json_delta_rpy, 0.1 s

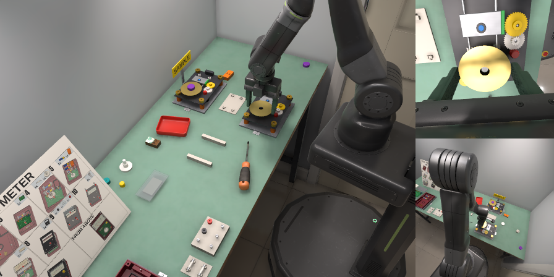R 389 52 76, 0 0 -100, -99 -17 0, 79. Base. Camera -84 888 947, 45 -51 -73, -79 -61 -5

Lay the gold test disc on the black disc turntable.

{"arm": {"position": {"x": 0.0, "y": 0.1, "z": -3.0}, "grip": 0.71}}
